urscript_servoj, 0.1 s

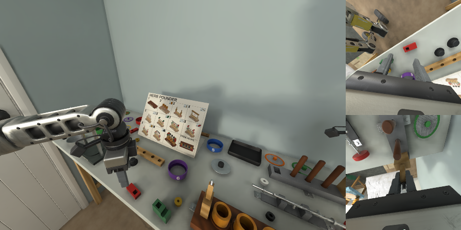R joints 96 47 -101 42 -98 92 -79, 537 -523 143, -7 -25 -96, 96 -27 0, 13. L joints 83 64 -74 131 -86 99 6, 329 230 152, 0 0 -100, 87 49 0, 55. Torso joints 372. Base. Camera 129 24 477, 87 23 -44, 26 -97 0
servoj([1.6798, 0.8121, -1.7592, 0.7296, -1.7023, 1.6059, -1.3862]) # right
rq_move(224) # right
servoj([1.4509, 1.1226, -1.2990, 2.2780, -1.5004, 1.7292, 0.0960]) # left
rq_move(127) # left
set_torso([0.372])
set_base([0.000, 0.000, 0.0000])

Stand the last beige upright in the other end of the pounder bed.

servoj([1.7135, 0.8127, -1.7569, 0.7304, -1.7057, 1.6376, -1.3939]) # right
rq_move(254) # right
servoj([1.4511, 1.1247, -1.2984, 2.2796, -1.4998, 1.7288, 0.0955]) # left
set_base([0.000, 0.000, 0.0002])
